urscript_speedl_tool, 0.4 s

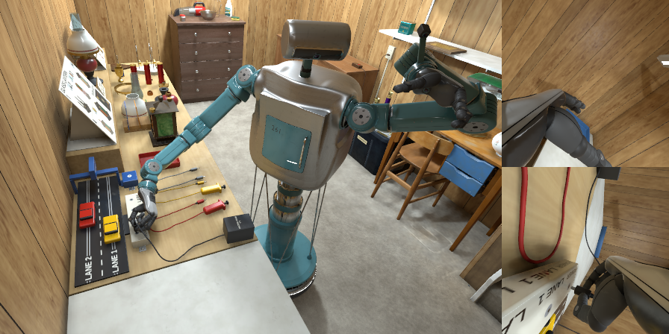R -345 806 700, -55 51 -66, 75 -5 -66, 2, tips 18 34 106, 19 57 108, 6 46 62. L 346 213 522, -71 7 -71, -71 -14 69, 96, tips 15 12 123, 21 -106 124, 4 -106 125. Base. Camera 871, 4 59 80, 100 -7 0

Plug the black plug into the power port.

speedl(in_tool([0.013, 0.000, 0.011, -0.01, -0.02, 0.00]), a=5) # right
rq_move(255) # right
set_thumb([0.000, 0.000, 0.000]) # right
set_index([-0.001, 0.002, 0.000]) # right
set_middle([0.000, 0.000, 0.000]) # right
speedl(in_tool([0.000, 0.000, 0.000, 0.00, 0.00, 0.00]), a=5) # left
rq_move(0) # left
set_thumb([0.000, 0.000, 0.000]) # left
set_index([0.000, 0.000, 0.000]) # left
set_middle([0.000, 0.000, 0.000]) # left
set_base([0.000, 0.000, 0.000])
